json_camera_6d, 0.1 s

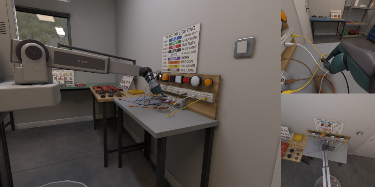R 156 11 987, 54 84 5, -10 13 -99, 0, tips 17 41 120, 16 62 122, 7 32 70, -8 29 64, -17 31 56. Base. Camera 1074, 2 -99 -17
{"arm": {"position": [0.156, 0.011, 0.987], "rotation": [0.835, -0.530, -0.148, -0.096, 0.125, -0.987], "gripper": 0.000, "thumb": [0.017, 0.041, 0.120], "index": [0.016, 0.062, 0.122], "middle": [0.007, 0.032, 0.070], "ring": [-0.008, 0.029, 0.064], "little": [-0.017, 0.031, 0.056]}, "base": [0.000, 0.000, 0.000]}

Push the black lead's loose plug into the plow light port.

{"arm": {"position": [0.172, 0.006, 1.017], "rotation": [0.821, -0.570, -0.035, 0.059, 0.146, -0.987], "gripper": 0.000, "thumb": [0.021, 0.068, 0.106], "index": [0.021, 0.032, 0.110], "middle": [0.007, 0.032, 0.071], "ring": [-0.008, 0.029, 0.063], "little": [-0.017, 0.031, 0.057]}, "base": [0.000, 0.000, 0.000]}
